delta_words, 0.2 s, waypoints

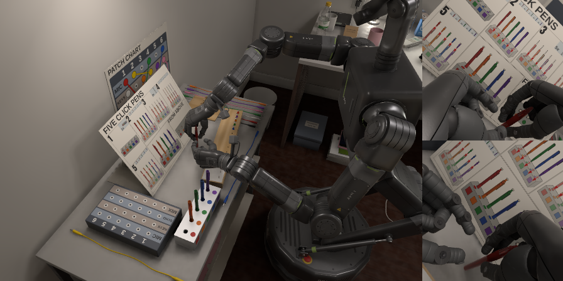R -52 832 874, -1 100 0, -99 -1 -14, 8, tips 15 36 125, 24 58 125, 6 59 125, -10 41 65, -21 40 59. L -35 812 819, -21 25 95, 97 -7 23, 11, tips 15 -28 124, 16 -65 126, 7 -43 74, -10 -40 66, -22 -39 59. Base. Camera 1695, 0 70 71, 100 0 0

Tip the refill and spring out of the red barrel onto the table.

R down 13 tipaway 1 open 1t500501500i500500500m500500500r500499500l500499501 L right 0 open 1t500500500i500500500m500500500r500500500l500500500
